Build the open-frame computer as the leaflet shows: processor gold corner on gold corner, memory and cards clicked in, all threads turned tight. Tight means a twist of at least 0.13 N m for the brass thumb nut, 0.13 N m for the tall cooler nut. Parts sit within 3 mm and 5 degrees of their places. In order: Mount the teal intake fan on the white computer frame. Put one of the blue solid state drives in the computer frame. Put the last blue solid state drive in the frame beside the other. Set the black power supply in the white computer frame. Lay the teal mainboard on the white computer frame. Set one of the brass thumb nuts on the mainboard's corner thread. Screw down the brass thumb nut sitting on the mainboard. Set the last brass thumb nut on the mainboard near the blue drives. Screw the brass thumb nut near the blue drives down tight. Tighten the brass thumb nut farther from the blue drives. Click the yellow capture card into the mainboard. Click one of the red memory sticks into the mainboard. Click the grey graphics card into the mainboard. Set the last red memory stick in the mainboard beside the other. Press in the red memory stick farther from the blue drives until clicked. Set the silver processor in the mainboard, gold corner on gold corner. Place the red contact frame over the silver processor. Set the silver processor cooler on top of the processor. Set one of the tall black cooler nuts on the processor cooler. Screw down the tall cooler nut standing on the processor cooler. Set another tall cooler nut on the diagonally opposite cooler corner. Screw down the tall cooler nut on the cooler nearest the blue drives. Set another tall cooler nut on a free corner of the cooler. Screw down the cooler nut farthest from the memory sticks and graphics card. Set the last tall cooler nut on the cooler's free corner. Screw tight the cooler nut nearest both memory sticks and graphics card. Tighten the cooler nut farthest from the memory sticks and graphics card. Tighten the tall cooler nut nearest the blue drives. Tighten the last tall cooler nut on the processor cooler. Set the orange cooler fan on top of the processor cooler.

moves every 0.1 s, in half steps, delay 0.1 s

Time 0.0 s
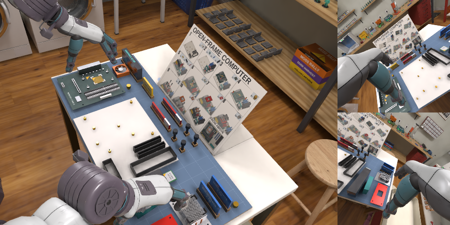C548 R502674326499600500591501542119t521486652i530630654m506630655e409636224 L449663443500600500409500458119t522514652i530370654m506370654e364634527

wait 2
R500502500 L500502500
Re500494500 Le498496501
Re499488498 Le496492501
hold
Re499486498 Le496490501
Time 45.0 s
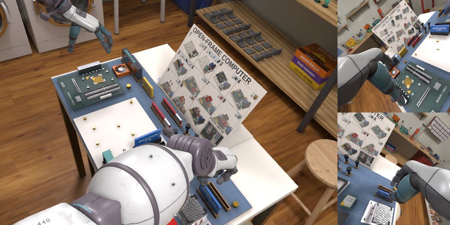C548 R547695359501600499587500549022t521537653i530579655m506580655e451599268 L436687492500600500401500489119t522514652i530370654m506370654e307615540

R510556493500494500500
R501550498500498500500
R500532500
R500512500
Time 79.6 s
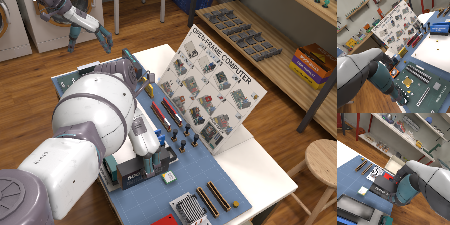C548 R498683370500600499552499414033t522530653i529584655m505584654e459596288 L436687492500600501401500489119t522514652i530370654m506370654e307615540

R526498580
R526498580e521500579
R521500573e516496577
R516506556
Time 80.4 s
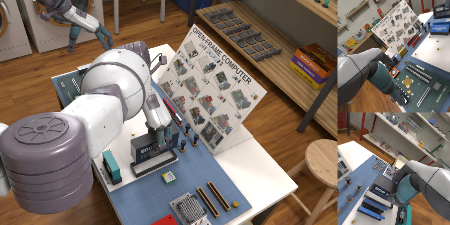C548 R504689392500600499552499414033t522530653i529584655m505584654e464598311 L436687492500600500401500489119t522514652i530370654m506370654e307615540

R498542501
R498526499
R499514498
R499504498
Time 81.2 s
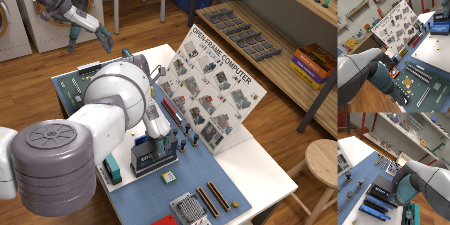C548 R505699392500600499552499414033t521530653i529584655m505584654e465604313 L436687492500600500401500489119t522514652i530370654m506370654e307615540

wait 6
R500494500499500502500
R501498502496500507500
R501502502494500508500
R501506502
R502504501
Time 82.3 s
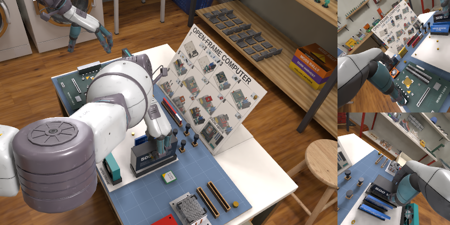C548 R505700392496600497552499414033t521530653i529584655m505584654e465605315 L436687492500600501401500489119t522514652i530370654m506370654e307615540

R502502501
R502500501502500499500
R500502500503500497500
R498502499503500495500
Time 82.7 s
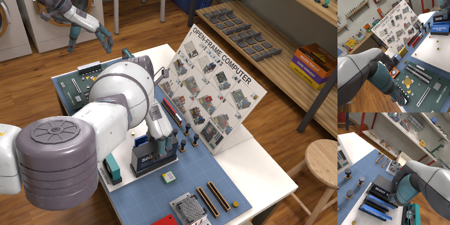C548 R505702393496600497552499414033t521530653i529584655m505584654e465606315 L436687492500600500401500489119t522514652i530370654m506370654e307615540

R495504497502500493500
R495504497503500495500
R498506499
R498506501
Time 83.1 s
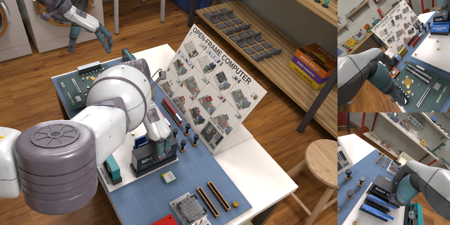C548 R505704392499600499552499414033t521530653i529584655m505584654e465607314 L436687492500600500401500489119t522514652i530370654m506370654e307615540

R498506501
R499504498
R499504498
R498504499
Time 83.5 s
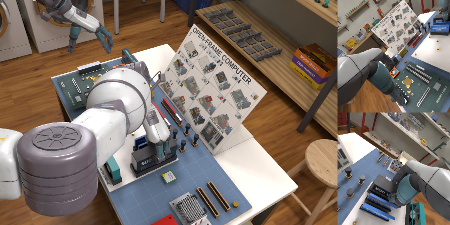C548 R505706392499600499552499414033t521530653i529584655m505584654e465608314 L436687493500600500401500489119t522514652i530370654m506370654e307615540

R498504501
R498502501
hold
hold
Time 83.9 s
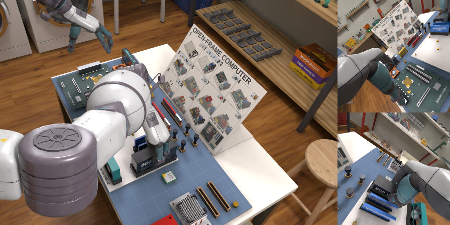C548 R505707392500600499552499414033t521530653i529584655m505584654e465609315 L436687492500600500401500489119t522514652i530370654m506370654e307615540

R500504500t501519495i501486496m501493498
R499504498t500499500i500499500m500499500
R499502498i500501500m500501500
hold
Rt500501500i500501500m500501500
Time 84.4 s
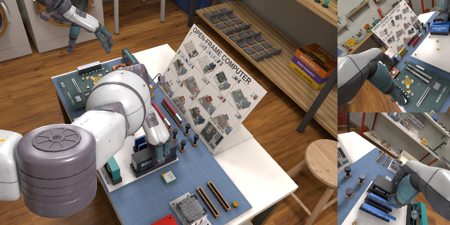C548 R505707392500600499552499414037t521528653i529585655m505586655e465609314 L436687492500600500401500489119t522514652i530370654m506370654e307615540

Rt500500499i500501500m500501500
Rt500496500i500505500m500505500
Rt500494500i500508500m500508500
Ri500505500m500505500
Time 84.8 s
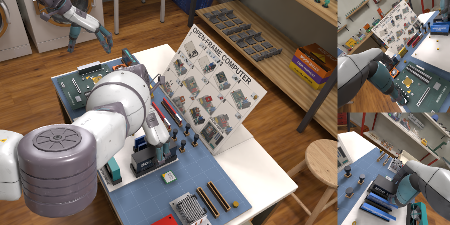C548 R504708392499600499552499414045t521525653i529590655m505590655e465609314 L436687492500600500401500489119t522514652i530370654m506370654e307615540

Rt500499500i501502500
Ri501499500m501499500
R502500499
R501500498t501500501
hold
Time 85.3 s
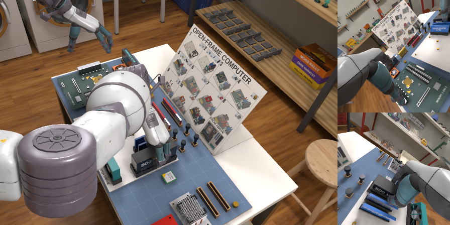C548 R505708392499600499552499414048t521524653i530592655m506592655e465609314 L436687492500600500401500489119t522514652i530370654m506370654e307615540

hold
hold
R500488500 L500502500500502500500t500499500i500501500m500502500
R499472498 L499502502499504498500t500495501i500505501m500505500
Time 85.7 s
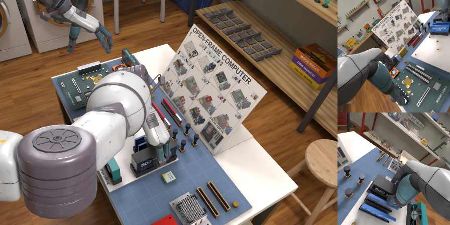C548 R505708392499600499552499414048t522524654i530592655m506592655e465609314 L436687492500600500401500489119t522514652i530370654m506370654e307615540

R502454493500492500500 L497504503499506496500t500492501i500508501m500508500
R504444486500482500500e494460466 L495506504499510496500t500490501i500510501m500510500
R509452472500466500500e489458443 L493510506496514495500t500490500i500510500m500511500
R515468458500450500500e483464420 L492512509496518493500t500489500i500510500m500511500
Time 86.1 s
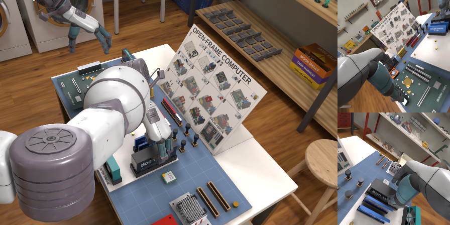C548 R506698390500600499559499420048t522524654i530592655m506592655e464602307 L435689493502600500400502495103t522504653i530381655m506380654e304616540

R521480450500438500500e476474403 L490514509496522493500t499489500i500510500m500511500
R520484448502434499500e469480393 L490516507495526491500t500489500i500510500m500511500
R520490446502434499500e463488388 L489520512495528491500t500489500i500511500m500511500
R520488448502434499500e457492390 L489520512495528491500t500489500i500511500m500511500
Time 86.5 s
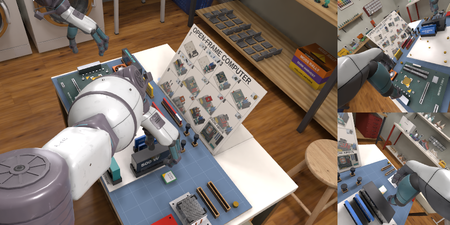C548 R510694379500600498588499453048t522524654i530592655m506592655e458597286 L433692495508600496401508512076t521490653i530394655m506394654e298617540

R522486448500434500500 L489518514493528490500t500490500i500511500m500511500
R522484446502434499500 L489518514493530490500t500491500i500511500m500511500
R521492444502434501500 L487526512493530492500t500491500i500506500m500505500
R524488445502434499500 L491520513495528489500t500493500i500506500m500505500
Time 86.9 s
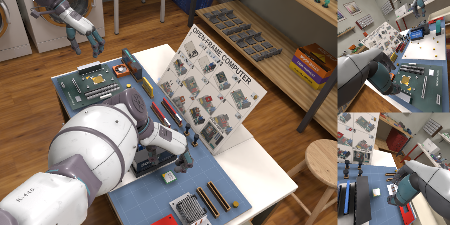C548 R514691368500600498600500500048t522524654i530592655m506592655e449597264 L431696497513599490407516533050t521478653i530408655m506407654e294618539

R522488448502436499500e448502423 L491520513495528489500t500498500m500504500
R521488450502438501500 L489522514495528491500t500502500i500501500m500501500
R520488455502442501500 L491518513496526493500t500496499i500504499m500502499
R521490456502448501500 L493516510496524493500t500499500i500500499m500501500
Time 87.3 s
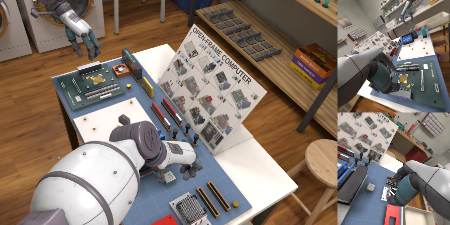C548 R519689358500600497589501545048t522524654i530592655m506592655e440598251 L429700499518597483417524550044t521475653i530411655m506411654e292623539

R519490459502450501500 L492516509496522493500i500501500m500501500
R518490461502454499500e484500480 L492518509496524493500t500495500i500503500m500502500
R513494473502470499500e491496490 L492518509495524491500t501489498i500507499m500503499e512516499
L495512506496516495500t500499500i500499500m500500501
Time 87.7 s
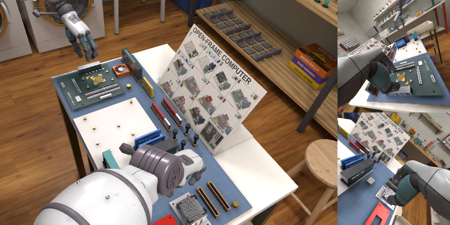C548 R523687350501600498568500573048t522524654i530592655m506592655e436598246 L427703501520595477428530563037t522471653i530415654m506412654e294627539

R502500499501498502500 L499504504t500504501m500499501
Lt499506501
hold
Li500499500
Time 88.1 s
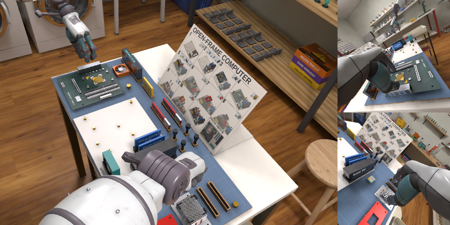C548 R523687349501600499567501575048t522524654i530592655m506592655e436598246 L427704501521595475432532566039t521472653i530413654m506412655e294628539

hold
L498502501499504498500
L497506503497510497500
L494514508496518495500
L491522511495528491500
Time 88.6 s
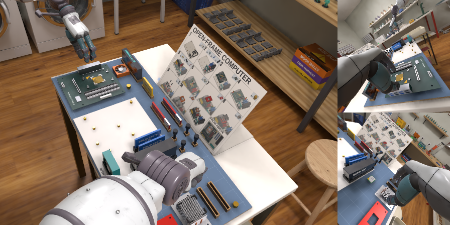C548 R523687349500600499567501575048t522524654i530592655m506592655e436598246 L426705501521594473436534569039t521472653i530412654m506412655e296630538

L491528511493530490500
L494532508494524493500
L497532505497514497500
L498530501
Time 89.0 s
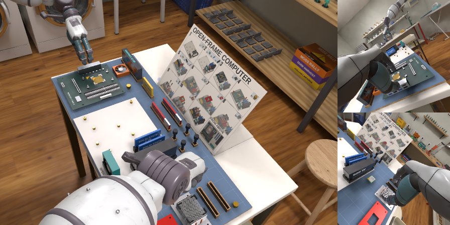C548 R523687349500600499567501575048t522524654i530592655m506592655e436598246 L424711503521591465452541578039t521472653i530412654m506412655e300636537

L500520500
hold
L500502500
hold
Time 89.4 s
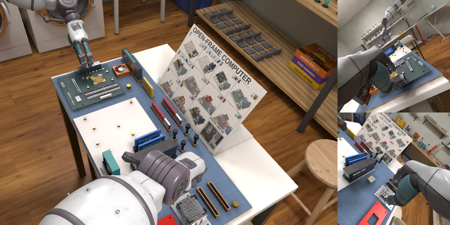C548 R523687349501600499567501575048t522524654i530592655m506592655e436598246 L424714503521591465453541578039t521472653i530412654m506412655e301637537

R500500500
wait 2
L502512501502502499500e508498500
L502524501
L502532501
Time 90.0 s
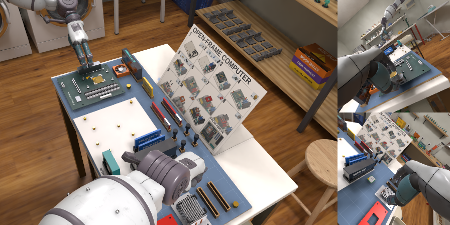C548 R523686349501600499567501575048t522524654i530592655m506592655e436598246 L425717504521592466454540579039t521472653i530412654m506412655e302637537

L501534502
L501520502
hold
hold
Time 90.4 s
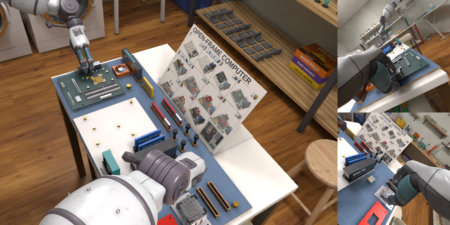C548 R523687349500600499567501575048t522524654i530592655m506592655e436598246 L425721504521592465453540579039t521472653i530412654m506412655e304639537

hold
Lt500498500i500501500m500503500
Lt500495500i500504500m500506499
hold
Lt500496500i500504500m500505500
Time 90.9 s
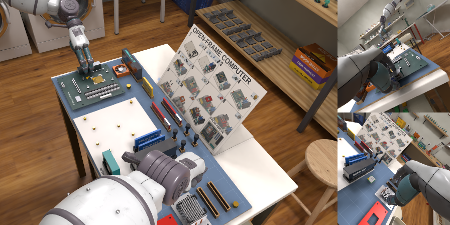C548 R523687349500600499567501575048t522524654i530592655m506592655e436598246 L425721504521592466453540579033t521469653i530414654m506416654e303639537

Lt500496500i500504500m500504500
Li500504500m500504500
Lt500496500i500504500m499500500
Lt500496500i500504500m500499500
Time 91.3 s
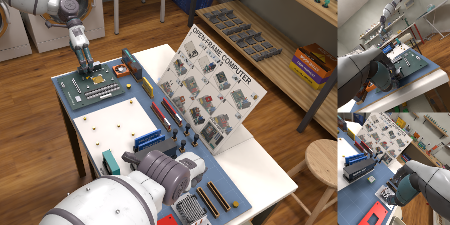C548 R523687349500600499567501575048t522524654i530592655m506592655e436598246 L425721504521592466453540579025t522465653i530419654m506420655e303639537

Lt500496500i500505500
Lt500494499i500504499m500503499
Lt502481494i500513496m500508498
Lt503468487i500521491m500513495
Lt504465485i499524491m501513495
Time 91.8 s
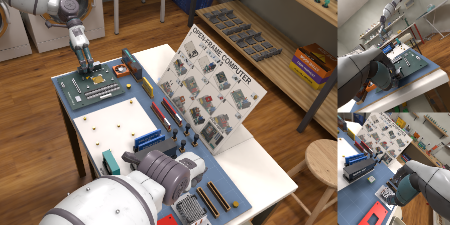C548 R523687349500600499567501575048t522524654i530592655m506592655e436598246 L425721504521592466453540579019t522460653i530422654m505421654e303639537

Lt504465486i499525491m501514495
L500500500499502498500
L500500500
Lt504465485
L500500500
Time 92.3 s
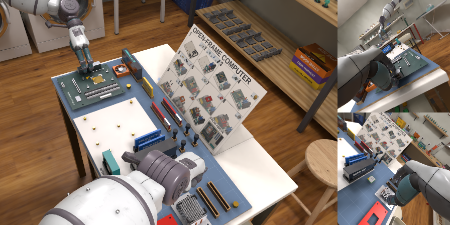C548 R523687349500600499567501575048t522524654i530592655m506592655e436598246 L425721504521592466454540579018t522460653i530422655m506422655e304639537

L500494500
L500486500
L500470500
L501454498
L505444488e493476506
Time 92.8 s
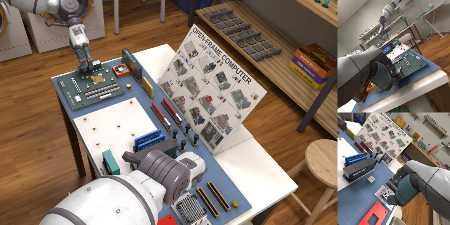C548 R523687349500600499567501575048t522524654i530592655m506592655e436598246 L425718504520592466454539580018t522460653i530422655m506421655e302637537

L512440478e502476506
L524452460e511486503
L534466444
L541482427
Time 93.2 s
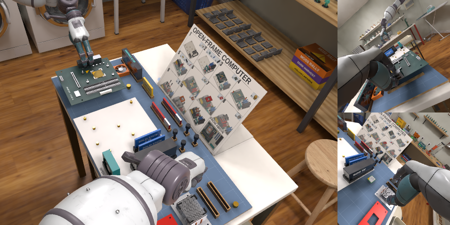C548 R523686349501600499567501575048t522524654i530592655m506592655e436598246 L429708498520592467454539580018t522460653i530422655m506421655e305634538

L551486416e546508495
L559486403e560508493
L563486394e568510489
L561488395e569510486
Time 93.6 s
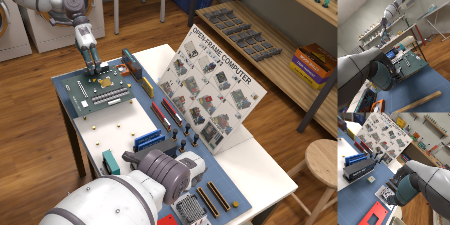C548 R523686349501600499567501575048t522524654i530592655m506592655e436598246 L439706482520592466454539580018t522460653i530422655m506421655e313635537

L557486402495498497500e566508485
L548490415
L542490429
L531496443
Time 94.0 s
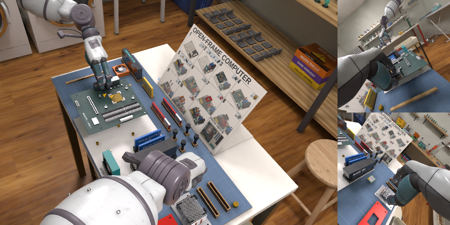C548 R523687349500600499567501575048t522524654i530592655m506592655e436598246 L452704460520592466453540579018t522460653i530422655m506421655e331637533

L524504455e536506487
L516518470e526510490
L510532485e514522490
L503544495e505532490
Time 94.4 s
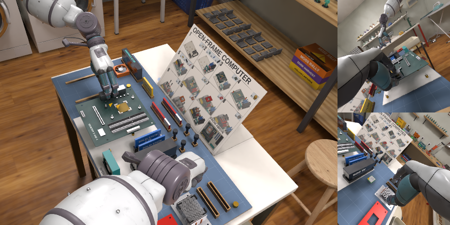C548 R523687349500600499567501575048t522524654i530592655m506592655e436598246 L458707451520592466454540579018t522460653i530422655m506421655e337639531

L500538500e502530491
L496530501e498524494
L498516501e499516496
L500504500e499510498
